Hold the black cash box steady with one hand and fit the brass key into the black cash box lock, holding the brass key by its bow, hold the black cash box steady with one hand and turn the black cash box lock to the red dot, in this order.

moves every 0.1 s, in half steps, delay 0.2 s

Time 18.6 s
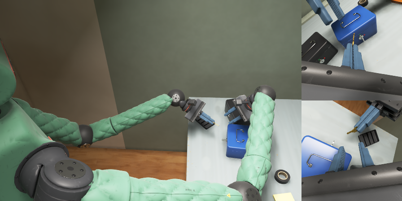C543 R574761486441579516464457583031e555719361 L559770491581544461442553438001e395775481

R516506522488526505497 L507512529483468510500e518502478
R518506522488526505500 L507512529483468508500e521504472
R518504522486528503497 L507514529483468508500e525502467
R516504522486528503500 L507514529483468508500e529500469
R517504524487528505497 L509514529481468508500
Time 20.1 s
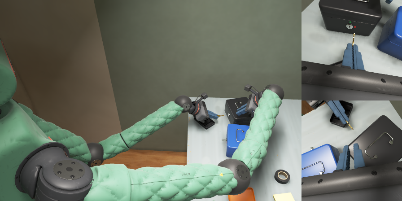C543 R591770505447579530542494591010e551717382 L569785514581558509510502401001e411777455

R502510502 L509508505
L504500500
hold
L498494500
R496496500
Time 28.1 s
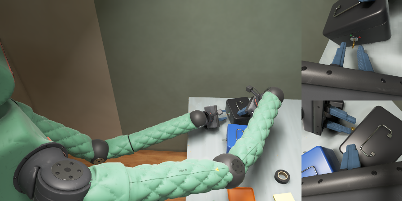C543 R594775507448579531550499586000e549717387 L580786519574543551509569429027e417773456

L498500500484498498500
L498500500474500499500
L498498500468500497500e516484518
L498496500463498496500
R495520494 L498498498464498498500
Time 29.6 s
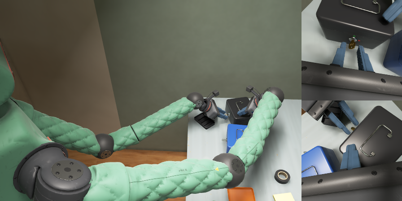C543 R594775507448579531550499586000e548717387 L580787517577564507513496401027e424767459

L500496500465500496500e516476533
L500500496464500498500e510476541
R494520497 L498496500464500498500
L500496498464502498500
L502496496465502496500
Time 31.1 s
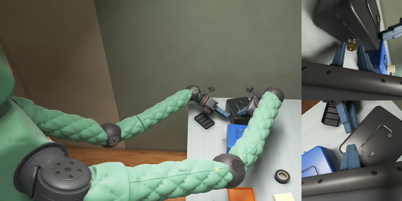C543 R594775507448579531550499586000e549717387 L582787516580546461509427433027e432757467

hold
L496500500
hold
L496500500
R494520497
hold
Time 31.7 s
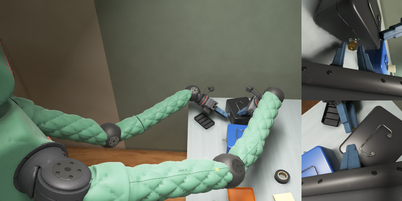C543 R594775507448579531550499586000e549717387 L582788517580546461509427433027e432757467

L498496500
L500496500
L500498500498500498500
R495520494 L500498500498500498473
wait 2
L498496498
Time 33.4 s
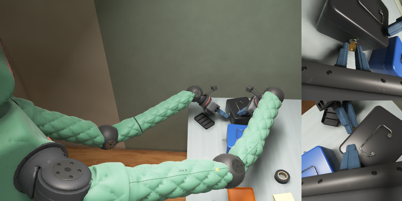C543 R594775507448579531550499586000e549717387 L582788517577560480512455411017e428761467

L498496500534502502500
L498496500535502504500
L498496500533502505500
L498496500532502503500
L498496500530502503500
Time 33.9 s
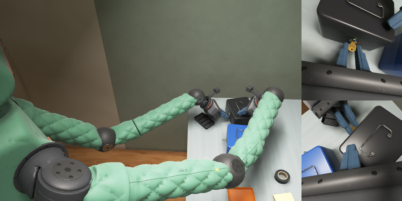C543 R594775507448579531550499586000e549717387 L582788518575566498514482403017e426764466

L498496500526502503500e501494510
L498496500522502502500
L498496500516502502500
L498496498510502501500
L498496498
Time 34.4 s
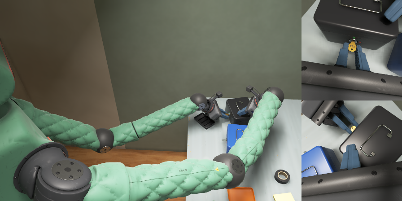C543 R594775507448579531550499586000e549717387 L582788518573566517514510401017e423765466

hold
hold
L498496498500502500510
hold
hold
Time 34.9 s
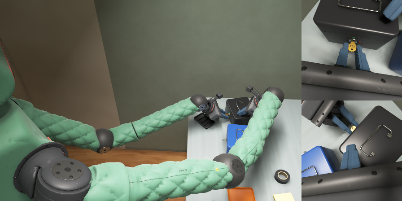C543 R594775507448579531550499586000e549717387 L582788518573566518513513402017e423766466

hold
hold
hold
R495512494 L494494501
R495496494 L488488497
R497468494 L475476495
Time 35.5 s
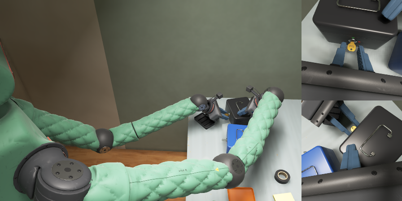C543 R594775507448579531550499586000e548717387 L582788518573566518512513402027e423766466

R501428492 L461460488
R509402489500500498540 L448446485500500500513e474514503
R520400482 L440434484e476514501
R526418481 L444440486e491514475
R523438486 L459452490e504508465
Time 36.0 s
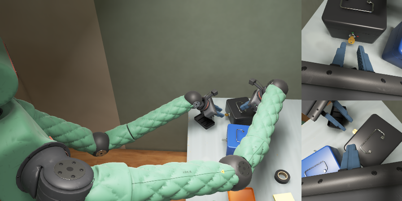C543 R596761505449580531550499586003e552714383 L573779516573566518513513402027e417770465

R515464490 L475474495
R508482495 L488486499
hold
hold
hold
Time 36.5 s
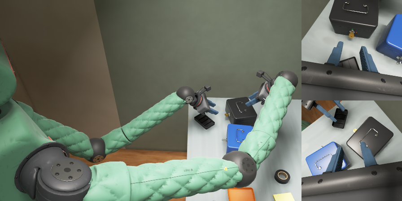C543 R601750503448580530550500586040e554707382 L566771514573567518512513402040e413774459

hold
hold
L498496496
hold
L498496498
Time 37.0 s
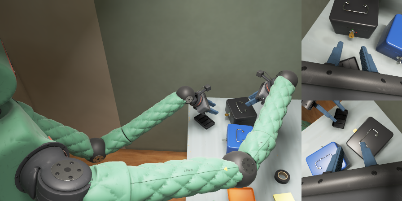C543 R600749503448580530550500586040e555707382 L566771514573566518512513402040e413774459

hold
hold
hold
R496496498
hold
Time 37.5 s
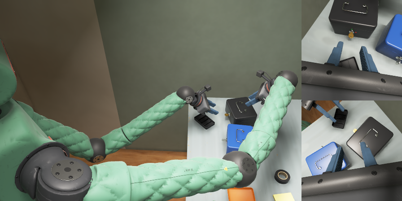C543 R600749503448580530550500586040e555707382 L566771513573567518512513402040e414774459

hold
hold
hold
hold
hold
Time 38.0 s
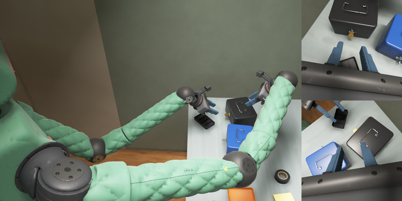C543 R600749503448580530550500586040e555707382 L566771513573567518512513402040e414774459

done
